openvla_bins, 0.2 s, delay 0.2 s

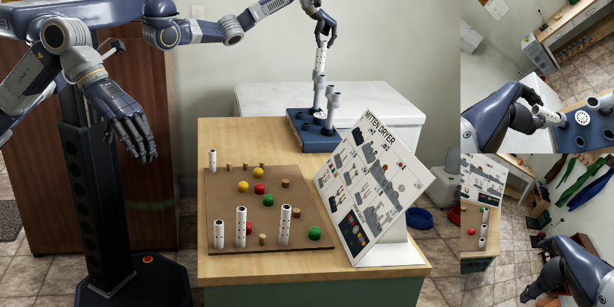R -203 -15 828, -1 88 48, 86 26 -45, 96, tips 15 -12 123, 21 106 124, 4 106 125, -13 107 122, -28 104 102. L 367 -427 1612, -2 88 48, -98 8 -20, 17, tips 15 -30 124, 24 -62 125, 7 -62 125, -10 -42 56, -22 -41 51. Base. Camera 756, 1 -88 -48

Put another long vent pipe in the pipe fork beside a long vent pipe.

128 128 128 128 128 128 255 128 128 128 128 128 128 128 128 128 128 128 128 128 128 128 130 130 131 128 127 128 6 128 128 128 128 128 128 128 128 128 128 128 128 128 128 128 128 128 128
